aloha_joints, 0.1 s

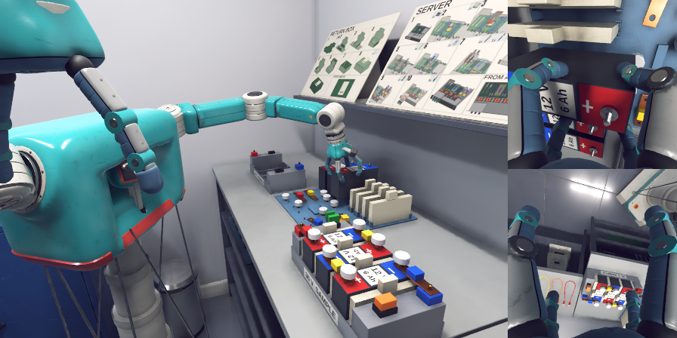R joints 122 88 -86 89 -61 115 121, 390 -417 1275, -1 0 -100, 0 100 0, 126, tips 0 -73 123, 72 0 123, 0 72 123, -72 0 123. L joints 83 59 -80 69 -97 75 -75, 621 397 983, 24 15 -96, -22 -95 -20, 67, tips 0 41 123, 41 0 123, 0 -39 123, -39 0 122. Torso joints 459. Base. Camera 587 -578 1341, -27 91 -32, 96 26 -7
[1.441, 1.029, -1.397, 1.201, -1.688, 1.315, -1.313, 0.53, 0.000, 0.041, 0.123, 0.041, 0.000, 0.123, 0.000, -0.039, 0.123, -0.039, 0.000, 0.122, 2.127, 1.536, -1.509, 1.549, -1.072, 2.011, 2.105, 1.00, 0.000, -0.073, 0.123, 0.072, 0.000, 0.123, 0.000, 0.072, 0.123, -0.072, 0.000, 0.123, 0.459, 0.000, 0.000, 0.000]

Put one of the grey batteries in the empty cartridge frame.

[1.470, 1.133, -1.398, 1.480, -1.743, 1.350, -1.116, 0.41, 0.000, 0.000, 0.102, -0.013, 0.000, 0.087, 0.000, 0.014, 0.088, 0.014, 0.000, 0.087, 2.127, 1.545, -1.508, 1.556, -1.071, 2.010, 2.105, 1.00, 0.000, -0.073, 0.123, 0.072, 0.000, 0.123, 0.000, 0.072, 0.123, -0.072, 0.000, 0.123, 0.460, 0.000, 0.000, 0.000]
